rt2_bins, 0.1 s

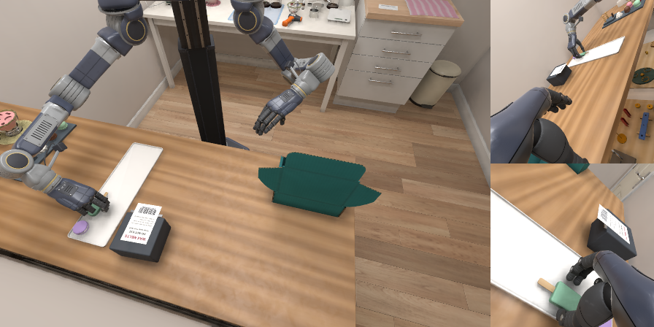R 558 -393 23, 0 -1 -100, 42 91 -1, 45, tips 15 16 125, 23 75 126, 6 76 125, -10 41 66, -21 39 59. L 417 220 135, 10 -26 -96, -35 89 -27, 96, tips 15 12 123, 21 -106 124, 4 -106 125, -13 -107 122, -28 -104 102. Base. Camera 982 39 712, -58 9 -81, 18 98 -1

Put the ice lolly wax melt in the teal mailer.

0 128 128 129 128 128 128 152 128 128 128 128 128 128 128 128 128 128 128 128 128 128 128 128 128 128 128 128 128 0 128 128 128 128 128 128 128 128 128 128 128 128 128 128 128 128 128 128
